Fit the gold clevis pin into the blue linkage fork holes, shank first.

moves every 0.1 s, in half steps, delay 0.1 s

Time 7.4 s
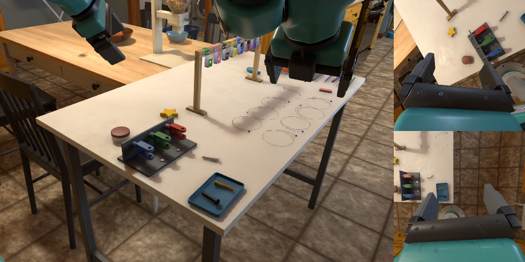C530 R546544374531580552587499451094 L455550444543578546514544411094

hold
L506504495502502500500
L517510488502504498500
L536522478503508494500
L555532466505514491496
L568542457505520487500
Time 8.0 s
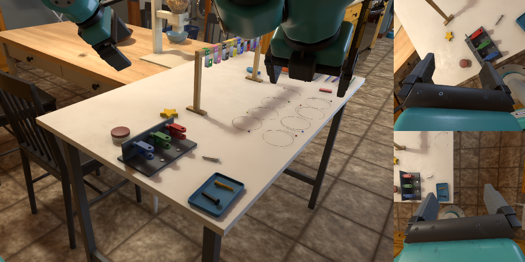C530 R546544374531580552587499451094 L463555439549575545510546412090

L571546452503522486491
L571548450499524486500
L573550450497524486491
L573552452493526487500
L573552452489526487491
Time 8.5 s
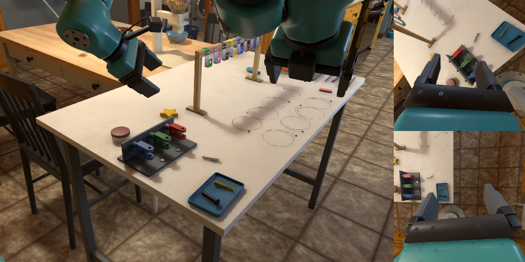C530 R546544374531580552587498451094 L483568426567568530496544410073

L557544464489520491500
L541534472491516495500
L530526479494512497500
L526522483492512497500
L527524485492512499491
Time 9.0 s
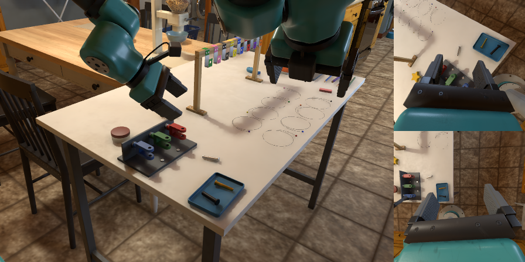C530 R546544374531580552587498451094 L495578418574565514484537408064

L540536476488516501500
L557552466482522500491
L563564463480524502500
L559568464481524506500
L555574466479524510500
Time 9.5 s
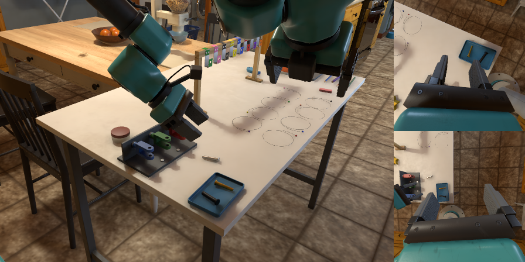C530 R546543374531580552587498451094 L509592409573567488465522409046

L547578473479522512500
L538574478481520514500
L525564485485514514500
L513548493489508511500
L504532498493504509500
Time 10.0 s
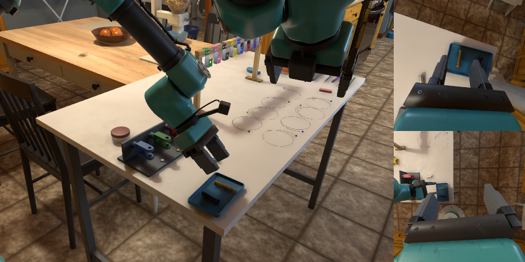C530 R546544374531580552587498451094 L518611404561572466449502414046

L500516500
hold
hold
L504508498500502500490
L509518493500500500481
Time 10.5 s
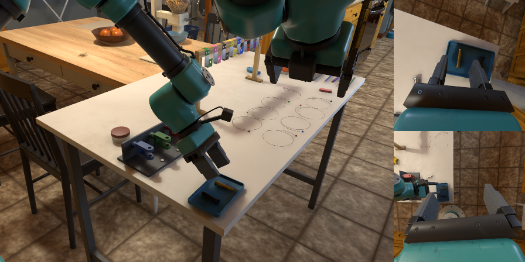C530 R546543374531580552587499451094 L518613404559573464448500414040

L509528493
L506530495
L502524498
L500514498
L500506500
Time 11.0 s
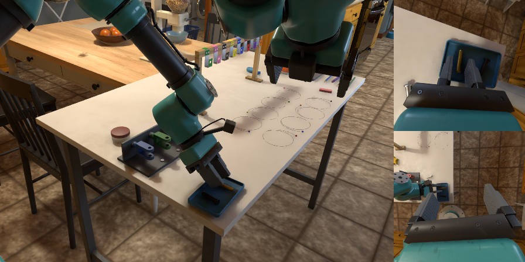C530 R546544374531580552587499451094 L519620402559573465449500414027

hold
hold
L500500500500500500473
hold
hold
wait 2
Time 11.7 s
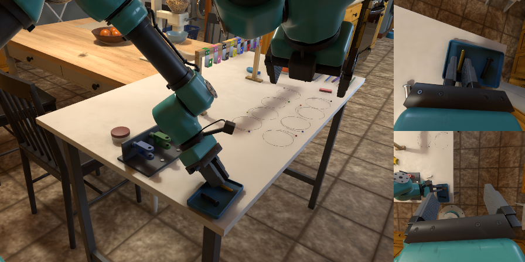C530 R546544374531580552587499451094 L519620402559573465449500414012

hold
hold
hold
hold
L500486500502502498500
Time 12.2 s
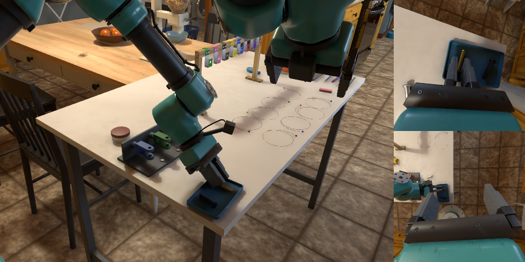C530 R546544374531580552587499451094 L519620402559573465449500414012

L496468502504504498500
L489450509506512503500
L481442514509522509500
L472440519514528517500
L464446522518526520500
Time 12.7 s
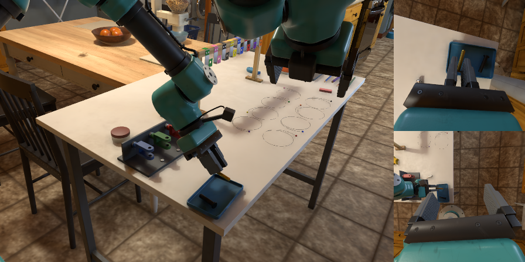C530 R546544374531580552587499451094 L516608405552577462439503421012

L462454522521522524500
L462462522521520526500
L462468520523516528500
L462472518525514528500
L463476516525514528500
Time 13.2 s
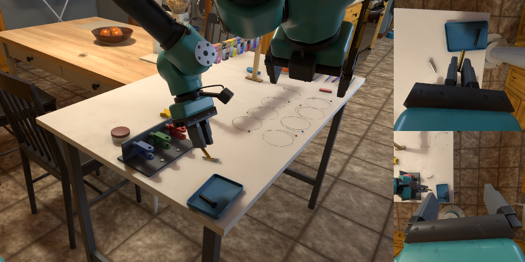C530 R546544374531580552587499451094 L506597411526592472424501435012

L465482516527512525500
L465486514529510525500
L467486511529510525500
L467488511529508523500
L467492509531508523500
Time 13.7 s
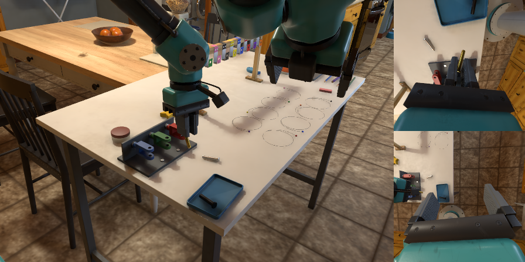C530 R546544374531580552587499451094 L497592414503600493418499442012

L467494509531510523500
L469496509530510521500
L467498507532510519500
L467500507532510517500
L467502507532510517500
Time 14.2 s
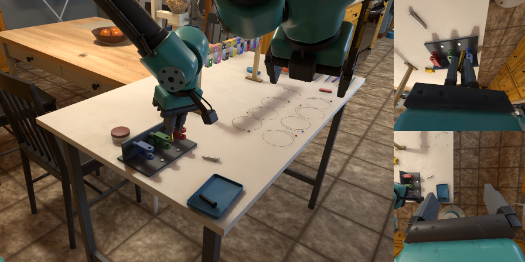C530 R546544374531580552587499451094 L487591417483595526414498450012

L469506507532510517500
L466510505534512515500
L466514505531514513500
L470518505527514511500
L476520504523512508500
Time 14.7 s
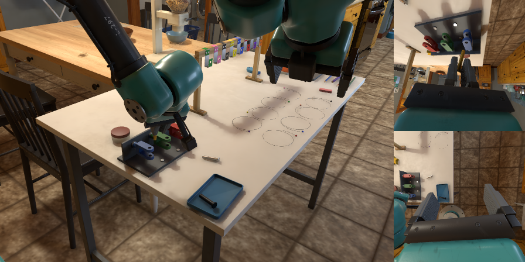C530 R546544374531580552587499451094 L478593419476580555409500460012

L484520504515508507500
L492520503507504505500
L496512500
L498504500
hold
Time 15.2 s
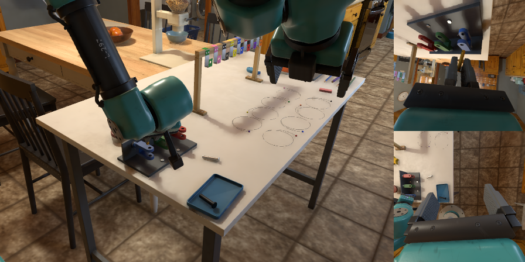C530 R546544374531580552587499451094 L475598420476573564407500464012

hold
L500500500502500498500
L502502500505500493500
L502506500507500489500
L502508500507500487500
